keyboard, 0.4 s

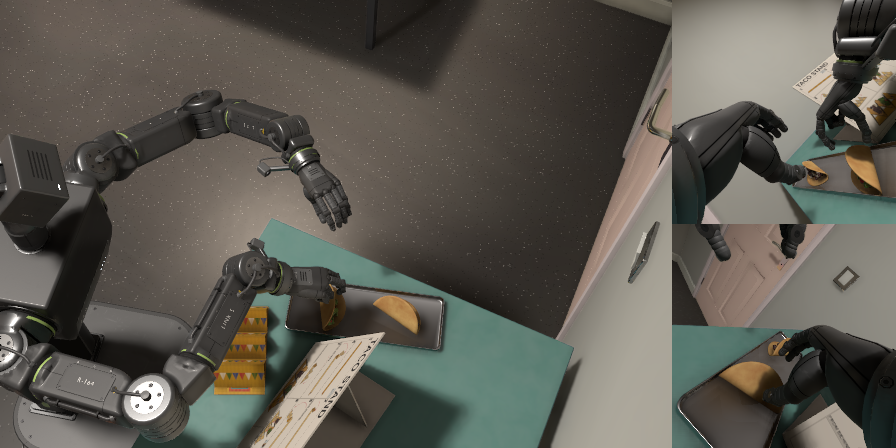R -22 1512 721, 29 96 3, 95 -29 10, 49, tips 13 8 105, 20 70 105, 5 70 105, -8 34 56, -18 32 50. L -12 1429 834, 34 71 -62, -35 70 62, 52, tips 13 -7 104, 17 -71 105, 3 -71 105, -10 -71 102, -23 -73 92. Base. Camera 1592, 0 87 50, 100 0 0

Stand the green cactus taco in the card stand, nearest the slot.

R> d5 f27 x1 thumb 0 -1 -1 ring 0 0 -1 little 0 1 0
